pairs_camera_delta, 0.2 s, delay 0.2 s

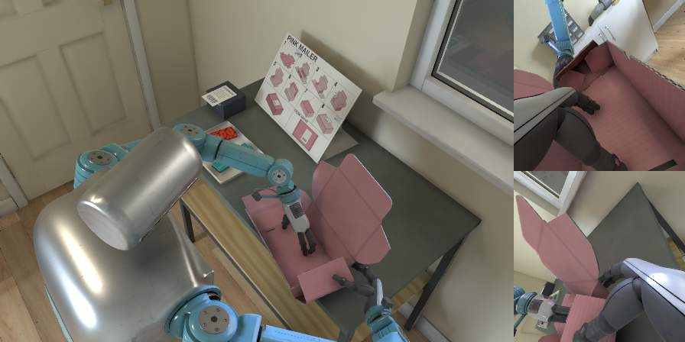R 246 273 1239, -73 -50 46, 62 -22 75, 89, tips 15 -5 125, 21 99 125, 5 99 125. L 118 206 1378, 2 68 73, -56 -60 57, 96, tips 15 9 123, 22 -103 125, 4 -105 125. Base. Camera 1173, 0 -67 -74

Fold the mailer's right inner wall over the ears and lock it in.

R: position x=+3 y=+14 z=-14 rotation rx=+0.9 ry=+13.5 rz=-3.5 grip=-1 thumb thumb_x=-1 thumb_y=+0 thumb_z=-1 index index_x=+0 index_y=-1 index_z=+0 middle middle_x=+0 middle_y=+0 middle_z=+0 | L: position x=-2 y=+4 z=+6 rotation rx=+0.0 ry=+0.1 rz=+0.6 thumb thumb_x=+0 thumb_y=+1 thumb_z=+0 index index_x=+0 index_y=+0 index_z=+1 middle middle_x=+1 middle_y=+2 middle_z=+1 | base forward=+0 left=+0 turn_left=+0.0
